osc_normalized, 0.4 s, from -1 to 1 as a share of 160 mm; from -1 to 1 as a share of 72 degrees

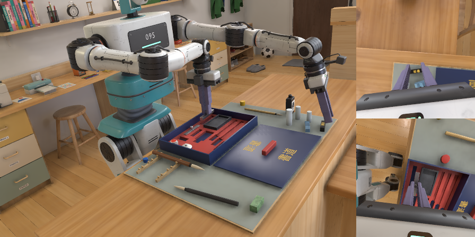R 305 97 74, 0 0 -100, 100 8 0, 11. L 725 257 55, 28 6 -96, 22 -98 0, 37. Base. Camera 1000 -792 554, -64 66 -41, 75 65 -14

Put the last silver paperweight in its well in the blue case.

[-0.088, 0.083, -0.124, -0.004, 0.006, -0.049, 1.00, 0.005, 0.006, -0.004, 0.000, 0.000, 0.000, 0.43, 0.000, 0.000, 0.000]
